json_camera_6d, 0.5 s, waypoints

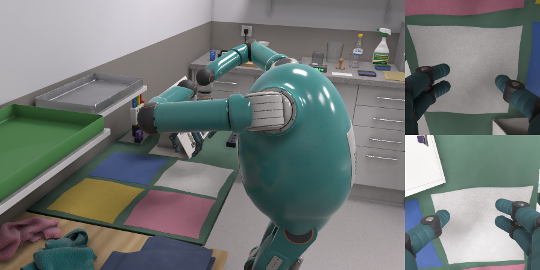R 1 -11 1780, -4 93 37, 93 17 -33, 54, tips 0 -36 146, 12 35 147, -12 35 147. L -61 57 1608, -2 93 36, -93 -15 34, 54, tips 0 36 146, 12 -35 147, -12 -35 147. Base. Camera 776, 3 -93 -36
{"right": {"position": [0.001, -0.011, 1.780], "rotation": [0.364, -0.331, 0.871, 0.930, 0.166, -0.326], "gripper": 0.054, "thumb": [0.000, -0.036, 0.146], "index": [0.012, 0.035, 0.147], "middle": [-0.012, 0.035, 0.147]}, "left": {"position": [-0.061, 0.057, 1.608], "rotation": [-0.370, 0.330, -0.868, -0.929, -0.152, 0.338], "gripper": 0.054, "thumb": [0.000, 0.036, 0.146], "index": [0.012, -0.035, 0.147], "middle": [-0.012, -0.035, 0.147]}, "base": [0.000, 0.000, 0.000]}

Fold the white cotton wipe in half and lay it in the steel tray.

{"right": {"position": [0.005, 0.118, 1.792], "rotation": [0.335, -0.334, 0.881, 0.942, 0.146, -0.302], "gripper": 0.055, "thumb": [0.000, -0.037, 0.146], "index": [0.012, 0.036, 0.147], "middle": [-0.012, 0.035, 0.147]}, "left": {"position": [-0.056, 0.181, 1.627], "rotation": [-0.341, 0.333, -0.879, -0.940, -0.129, 0.315], "gripper": 0.055, "thumb": [0.000, 0.037, 0.146], "index": [0.012, -0.035, 0.147], "middle": [-0.012, -0.035, 0.147]}, "base": [0.000, 0.000, 0.000]}
